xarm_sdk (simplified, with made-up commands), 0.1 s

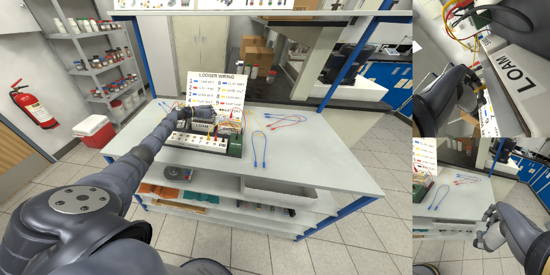R 497 -301 300, 0 35 -94, 100 0 0, 15, tips 17 26 106, 17 68 108, 6 44 74, -9 40 66, -22 39 60. L 767 394 128, 97 5 -23, -6 100 -4, 0, tips 16 -36 106, 19 -56 107, 6 -45 63, -10 -43 56, -22 -41 51. Base. Head 31 42. Camera 119 41 570, 64 38 -67, 52 -86 0
right.set_servo_cartesian([497.3, -301.4, 300.2, 180.0, -20.3, 90.2])
right.set_gripper_position(131)
right.move_thumb(17.5, 26.1, 106.5)
right.move_index(17.2, 68.1, 107.6)
right.move_middle(6.4, 43.6, 74.4)
right.move_ring(-9.5, 39.8, 65.7)
right.move_little(-21.5, 39.2, 59.8)
left.set_servo_cartesian([766.6, 393.5, 127.8, -169.4, 76.7, -166.0])
left.set_gripper_position(0)
left.move_thumb(16.1, -36.3, 105.8)
left.move_index(18.6, -56.3, 107.3)
left.move_middle(6.3, -44.9, 62.9)
left.move_ring(-10.0, -42.9, 55.6)
left.move_little(-21.7, -41.4, 51.1)
base.move(0.0, 0.0, 0.0)
head.move(31.1, 42.1)

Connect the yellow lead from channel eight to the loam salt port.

right.set_servo_cartesian([499.3, -299.9, 299.9, 180.0, -20.2, 90.2])
right.set_gripper_position(135)
right.move_thumb(17.4, 26.2, 106.5)
right.move_index(17.5, 67.7, 107.5)
right.move_middle(6.7, 43.7, 74.2)
right.move_ring(-9.5, 40.5, 65.4)
right.move_little(-21.4, 39.3, 59.9)
left.set_servo_cartesian([766.6, 393.4, 115.5, -171.1, 76.1, -167.7])
left.move_thumb(20.3, -52.3, 97.4)
left.move_index(22.6, -39.2, 95.3)
left.move_middle(6.3, -44.9, 62.8)
left.move_ring(-10.1, -43.2, 55.2)
left.move_little(-21.0, -40.5, 51.9)
base.move(-0.1, 0.0, 0.0)
